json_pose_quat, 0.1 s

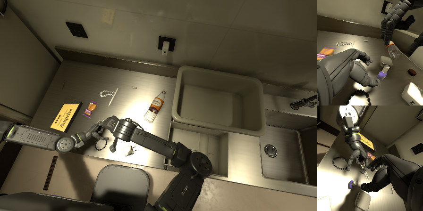R 386 -4 942, 0 0 -100, 42 91 0, 46, tips 12 10 104, 20 68 106, 5 69 105, -8 34 55, -18 33 50. L 383 43 856, 5 -80 -59, -100 -6 0, 50, tips 13 -8 105, 20 -71 106, 6 -70 105, -8 -34 55, -18 -33 49. Base. Camera 248 -212 1666, 38 2 -92, 16 -99 5
{"right": {"position": [0.386, -0.004, 0.942], "rotation": [0.001, 0.214, 0.977, 0.001], "gripper": 0.046, "thumb": [0.012, 0.010, 0.104], "index": [0.020, 0.068, 0.106], "middle": [0.005, 0.069, 0.105], "ring": [-0.008, 0.034, 0.055], "little": [-0.018, 0.033, 0.050]}, "left": {"position": [0.383, 0.043, 0.856], "rotation": [0.310, 0.650, -0.612, 0.328], "gripper": 0.050, "thumb": [0.013, -0.008, 0.105], "index": [0.020, -0.071, 0.106], "middle": [0.006, -0.070, 0.105], "ring": [-0.008, -0.034, 0.055], "little": [-0.018, -0.033, 0.049]}, "base": [0.000, 0.000, 0.000]}

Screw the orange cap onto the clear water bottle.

{"right": {"ring": [-0.008, 0.034, 0.054], "little": [-0.018, 0.033, 0.049]}, "left": {"position": [0.392, 0.039, 0.860], "rotation": [0.295, 0.620, -0.652, 0.321], "index": [0.020, -0.070, 0.106], "little": [-0.018, -0.034, 0.049]}}
